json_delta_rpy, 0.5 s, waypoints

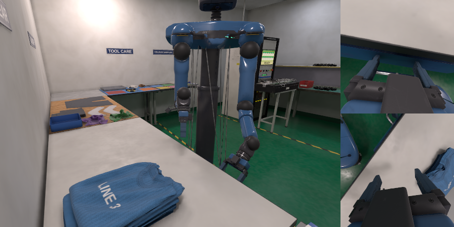R 423 -203 896, 38 -1 -93, 93 0 38, 94. L 561 9 727, 45 -61 -65, -80 -59 0, 94. Base. Camera 1280 -218 1278, -95 -6 -29, -6 100 -1

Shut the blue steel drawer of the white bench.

{"right": {"position": {"x": 1.6, "y": -0.2, "z": -0.3}, "rotation": {"roll": 0.1, "pitch": 0.0, "yaw": 0.0}, "grip": 0.99}, "left": {"position": {"x": 8.6, "y": -9.5, "z": 0.0}, "rotation": {"roll": 0.0, "pitch": -0.2, "yaw": 0.0}}, "base": {"forward": -0.1, "left": 0.2, "turn_left": 0.1}}
